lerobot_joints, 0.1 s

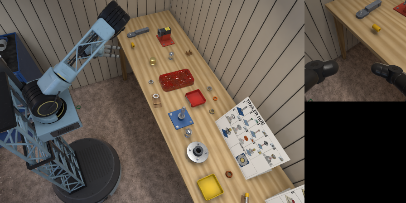R joints -11 59 46 131 22 -59 44, 504 511 1054, 58 55 -61, 69 -73 0, 53, tips 0 -40 162, 30 119 162, 0 37 164, -30 125 157. Torso joints 716. Base. Camera 250 -709 2212, 26 46 -85, 89 -45 3
{"j1.pos": -10.6, "j2.pos": 59.4, "j3.pos": 45.9, "j4.pos": 131.1, "j5.pos": 21.7, "j6.pos": -59.3, "j7.pos": 44.2, "grip.pos": 35, "thumb_x.pos": 0.0, "thumb_y.pos": -39.6, "thumb_z.pos": 162.3, "index_x.pos": 30.3, "index_y.pos": 118.8, "index_z.pos": 162.2, "middle_x.pos": 0.0, "middle_y.pos": 37.1, "middle_z.pos": 164.2, "ring_x.pos": -30.3, "ring_y.pos": 124.8, "ring_z.pos": 157.0, "t1.pos": 716.2, "forward.pos": 0.0, "left.pos": 0.0, "turn_left.pos": 0.0}

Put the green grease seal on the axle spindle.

{"j1.pos": -13.3, "j2.pos": 61.6, "j3.pos": 45.6, "j4.pos": 130.6, "j5.pos": 16.7, "j6.pos": -57.4, "j7.pos": 42.9, "grip.pos": 35, "thumb_x.pos": 0.0, "thumb_y.pos": -39.7, "thumb_z.pos": 162.2, "index_x.pos": 30.3, "index_y.pos": 123.3, "index_z.pos": 158.7, "middle_x.pos": 0.0, "middle_y.pos": 37.4, "middle_z.pos": 164.3, "ring_x.pos": -30.3, "ring_y.pos": 124.8, "ring_z.pos": 157.1, "t1.pos": 715.5, "forward.pos": 0.0, "left.pos": 0.0, "turn_left.pos": 0.0}
